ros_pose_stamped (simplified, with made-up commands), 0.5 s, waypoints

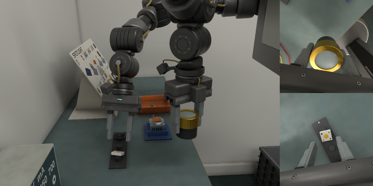R 543 38 59, 6 41 -91, 99 -12 1, 46. L 354 79 126, 0 -1 -100, -82 -58 0, 59. Base. Camera 400 617 414, 12 -93 -35, -99 -12 -3
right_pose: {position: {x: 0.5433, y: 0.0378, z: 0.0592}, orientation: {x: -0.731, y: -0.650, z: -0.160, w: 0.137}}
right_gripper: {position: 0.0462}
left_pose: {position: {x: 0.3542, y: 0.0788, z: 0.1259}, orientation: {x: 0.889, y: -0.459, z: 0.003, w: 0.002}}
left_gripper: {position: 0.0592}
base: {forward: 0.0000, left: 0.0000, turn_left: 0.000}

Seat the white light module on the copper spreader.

right_pose: {position: {x: 0.5456, y: 0.0560, z: 0.0222}, orientation: {x: -0.728, y: -0.644, z: -0.177, w: 0.153}}
left_pose: {position: {x: 0.3540, y: 0.0784, z: 0.1261}, orientation: {x: 0.889, y: -0.459, z: 0.002, w: 0.002}}
left_gripper: {position: 0.0494}
